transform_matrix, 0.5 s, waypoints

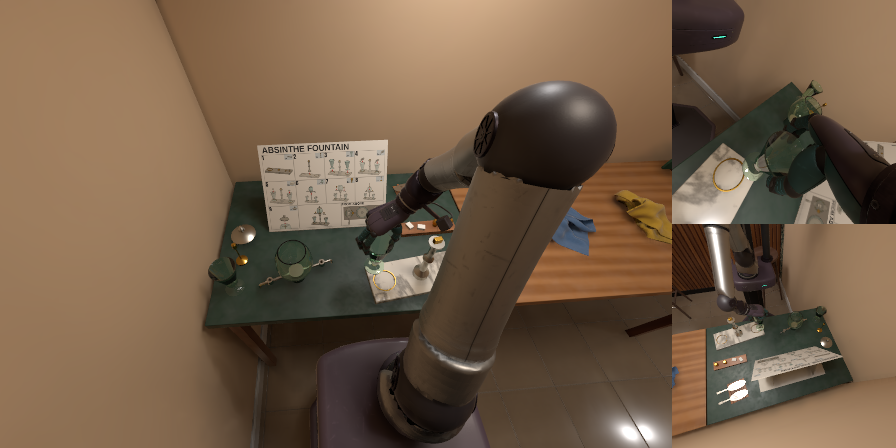R 402 -1 185, 0 0 -100, -22 97 0, 60, tips 16 10 124, 24 85 125, 6 85 125, -10 43 56, -22 42 51. Base. Camera 16 147 796, 61 -5 -79, -8 -100 0
matrix: -0.975 -0.222 0.002 0.402 -0.222 0.975 0.002 -0.001 -0.002 0.002 -1.000 0.185; gripper: 0.060; thumb: 0.016 0.010 0.124; index: 0.024 0.085 0.125; middle: 0.006 0.085 0.125; ring: -0.010 0.043 0.056; little: -0.022 0.042 0.051
base: 0.000 0.000 0.000

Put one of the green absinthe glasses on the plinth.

matrix: -0.965 -0.262 0.002 0.376 -0.262 0.965 -0.001 -0.035 -0.001 -0.002 -1.000 0.150; gripper: 0.045; thumb: 0.016 0.025 0.123; index: 0.024 0.077 0.125; middle: 0.006 0.078 0.124; ring: -0.010 0.042 0.056; little: -0.021 0.041 0.051
